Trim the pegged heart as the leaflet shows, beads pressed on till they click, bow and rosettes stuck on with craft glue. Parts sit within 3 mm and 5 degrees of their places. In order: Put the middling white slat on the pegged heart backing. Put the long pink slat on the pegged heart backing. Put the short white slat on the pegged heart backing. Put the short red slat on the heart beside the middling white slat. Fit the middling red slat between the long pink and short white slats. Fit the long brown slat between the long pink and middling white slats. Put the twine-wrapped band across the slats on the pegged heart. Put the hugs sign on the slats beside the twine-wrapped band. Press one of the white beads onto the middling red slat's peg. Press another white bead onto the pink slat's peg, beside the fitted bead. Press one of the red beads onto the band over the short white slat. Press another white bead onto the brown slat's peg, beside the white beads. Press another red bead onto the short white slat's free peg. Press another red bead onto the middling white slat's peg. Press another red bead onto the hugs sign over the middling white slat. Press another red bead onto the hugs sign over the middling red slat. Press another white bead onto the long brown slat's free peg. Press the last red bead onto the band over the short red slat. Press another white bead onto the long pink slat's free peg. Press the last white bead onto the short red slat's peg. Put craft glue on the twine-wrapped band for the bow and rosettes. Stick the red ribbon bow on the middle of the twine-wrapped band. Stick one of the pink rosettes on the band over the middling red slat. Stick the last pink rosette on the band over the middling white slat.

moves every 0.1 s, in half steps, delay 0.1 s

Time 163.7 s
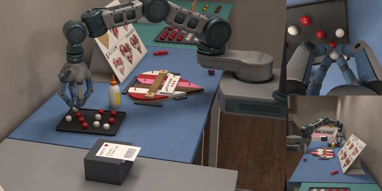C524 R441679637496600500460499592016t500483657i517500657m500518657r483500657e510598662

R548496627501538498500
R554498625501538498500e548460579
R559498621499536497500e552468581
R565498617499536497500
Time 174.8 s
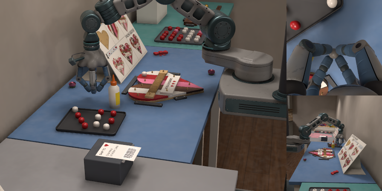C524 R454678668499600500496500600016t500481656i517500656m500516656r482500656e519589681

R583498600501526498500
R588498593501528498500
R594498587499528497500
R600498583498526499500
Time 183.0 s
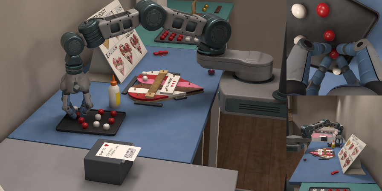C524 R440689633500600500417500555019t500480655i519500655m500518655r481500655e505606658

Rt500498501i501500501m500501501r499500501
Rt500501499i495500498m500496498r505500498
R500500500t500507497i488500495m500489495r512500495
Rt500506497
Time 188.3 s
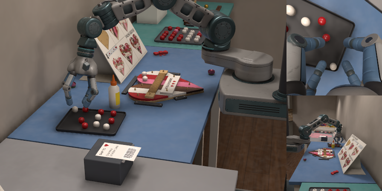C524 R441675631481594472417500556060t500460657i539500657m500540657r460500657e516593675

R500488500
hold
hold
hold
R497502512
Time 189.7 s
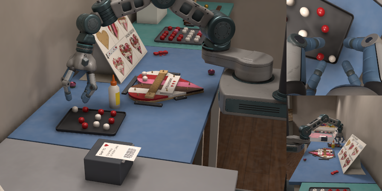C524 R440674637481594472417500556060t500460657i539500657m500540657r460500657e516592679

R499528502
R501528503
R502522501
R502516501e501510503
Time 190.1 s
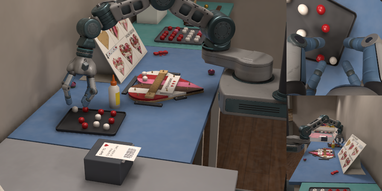C524 R440679637481594472417500556060t500460657i539500657m500540657r460500657e515594678

R503508497e502506501
R508504497e504498500
R514502493e507496499
R516502491
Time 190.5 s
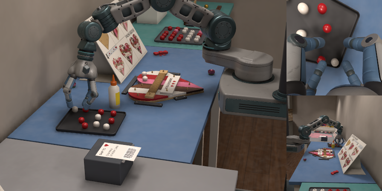C524 R440681637481594472417500556060t500460657i539500657m500540657r461500657e516595679

R516500493
R515500495r497500501
R516502493r496500501
R514502493
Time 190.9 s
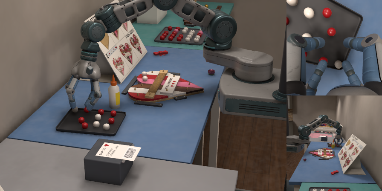C524 R444681636481594472417500556060t500460657i539500657m500540657r463500657e518593678

R514502493r495500501
R510500496r495500502
R505490498r495500502
R501478503r496500501
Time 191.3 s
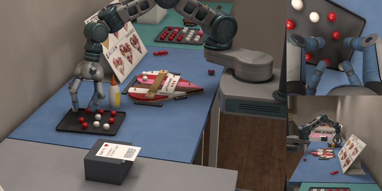C524 R447681634481594472417500556060t500460657i539500657m500540657r461500657e520592678

R496468516r499500500
R491462529r502500499
R488468530
R491480522
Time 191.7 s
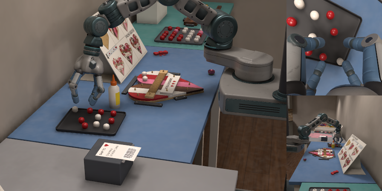C524 R446675637481594472417500556060t500460657i539500657m500540657r458500658e521589680

R496490511
R498496506
R499500502
hold
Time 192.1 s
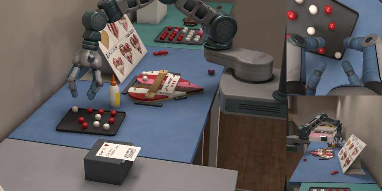C524 R445672640481594472417500556060t500460657i539500657m500540657r460500657e521589682

hold
R502502501504496500500t500510500i495500500m500490500r511500500
R506506502512490498500
R510512502522478494500t500505500m500495500r505500500
R514518503530470488500t500503500i495500500m500496500r504500500
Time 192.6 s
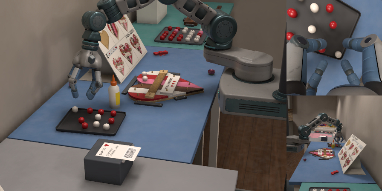C524 R445673641483595474415499553047t500467658i536500657m500533657r467500658e520589681

R516522504534466486500i495500500
R517522505532466485500i495500500
R513516505525474486500t500503499i496500499m500496499r505500499
R507508503516484491500t500501500i499500500m500499500r501500500
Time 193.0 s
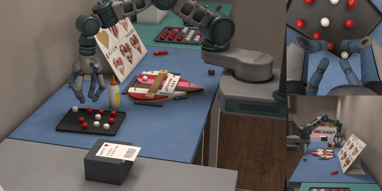C524 R449677642495600493405498531041t500470658i531500657m500530657r470500658e516593672

R504504501509492495500
Rt500499500r498500500
Rt500499500
Rr499500500
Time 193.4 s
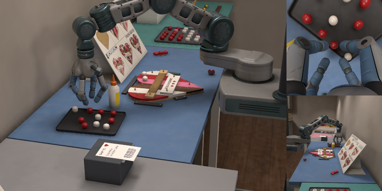C524 R450678643500600500403500524039t500471657i530500657m500529657r471500657e514594668

hold
R503506499t500505500i495500500m500496500r504500500
R501516498
R501526498m500496500r505500500
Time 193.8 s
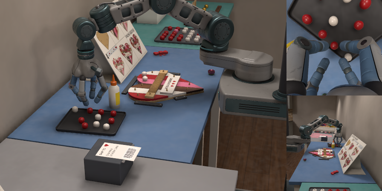C524 R450679643500600500403500524036t500473657i528500657m500527657r472500657e514594668

R499534497t500501500i499500500m500499500r501500500e496522500
R501534496t500503499i495500498m500495498r505500498
R501528498t500502500i498500500m500498500r502500500
R498516488t500503499i496500499m500496499r504500499
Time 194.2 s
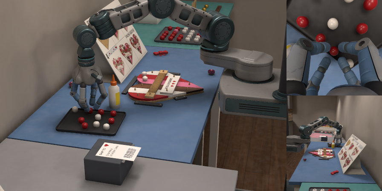C524 R450686642500600500403500524028t500476657i524500657m500524656r476500657e513598668

R494508472t500505498i492500497m500492497r508500497
R492500467t500501500i499500500m500499500r501500500
R496500479t500503499i495500498m500496498r504500498
R499502497t500497502i504500503m500505503r496500503
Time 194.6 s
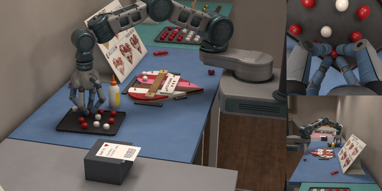C524 R449687637500600500403500524020t500480656i519500655m500519655r481500655e512600664

R500508504i504500502m500504502r496500502
R501510503r496500502
hold
R502502501
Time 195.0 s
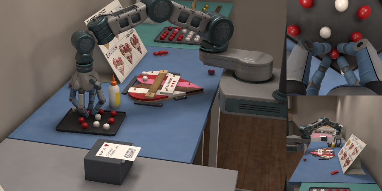C524 R449689637500600500403500524026t500477658i522500657m500522657r477500657e512601664

Rt500505500i495500500m500496500r505500500
R500500500i495500500
Rt500506500i495500500m500496500
Rt500506500i495500500m500496500r505500500
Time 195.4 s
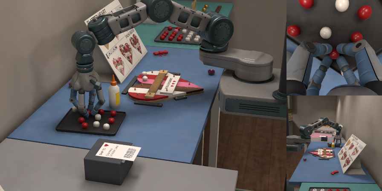C524 R449689637500600500403500524020t500481658i519500658m500520657r481500657e512601664

Rt500502499i497500499m500498499r503500499
Rt500505497i492500496m500492496r508500496
Rt500508495i487500493m500487493r513500493
Rt500509495i486500493m500486493r513500493
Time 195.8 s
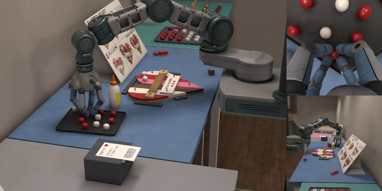C524 R449689637500600500403500524017t500483658i518500658m500519657r482500657e512601664

Ri487500493
hold
hold
R500486500
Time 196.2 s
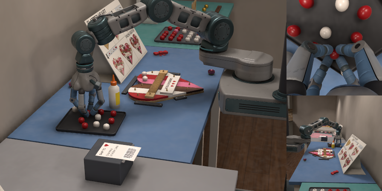C524 R449689637500600500403500524016t500483657i517500657m500518657r483500657e512601664

R499470502
R499444514500496500500
R494426530500492500500
R492416564500484500500
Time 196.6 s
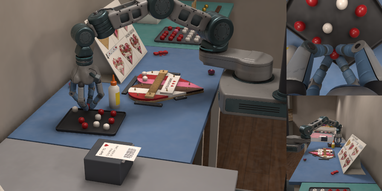C524 R449681639500600500402500522016t500483657i517500657m500518657r483500657e513598665

R494418590500476500500
R514434611500470500500
R539456613500464500500e549464578
R567482607501460498500e568458577
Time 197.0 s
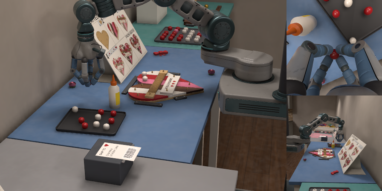C524 R450666658499600500400499504016t500483657i517500657m500518657r483500657e517590676

R585502599501460498500e577458572
R596514594501462498500
R598518595500462500500
R596518594500462500500
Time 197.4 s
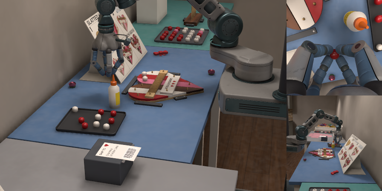C524 R468666679499600500403499475016t500483657i517500657m500518657r483500657e533581691

R596516594501462498500
R597516592501462498500
R596518594501462498500
R596518594501462498500
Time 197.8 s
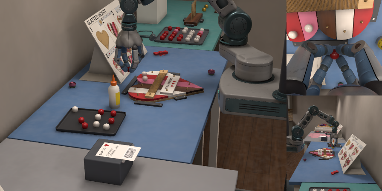C524 R488670698499600500414499449016t500483657i517500657m500518657r483500657e551574703

R596516594501462498500
R597516592501462498500
R595516592501462498500
R584516581501466498500e562498529
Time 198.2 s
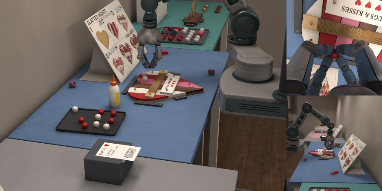C524 R508674718499600500431499428016t500483657i517500657m500518657r483500657e567569711

R569518569501472498500
R544522541501484498500
R517526517500494500500
R503518503
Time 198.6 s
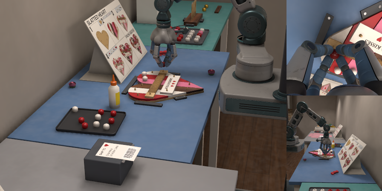C524 R521678730500600500444500417016t500484657i517500657m500518657r483500657e577569716

hold
Rt500507496i487501493r513501493
hold
hold
